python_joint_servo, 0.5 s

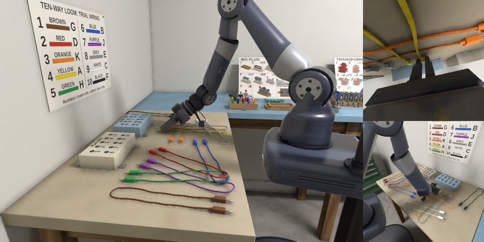R joints 18 52 105 120 37 26, 575 -41 19, 72 32 -62, -40 92 1, 11. Torso joints 534. Base. Camera 193 771 349, 33 -89 -32, -94 -35 -1
arm.servo_j([0.307, 0.903, 1.834, 2.087, 0.643, 0.458])
arm.gripper.move(0.011)
torso.move(0.534)
base.move(0.000, 0.000, 0.000)

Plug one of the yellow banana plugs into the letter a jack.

arm.servo_j([0.316, 0.803, 1.741, 1.659, 0.647, 0.582])
arm.gripper.move(0.000)
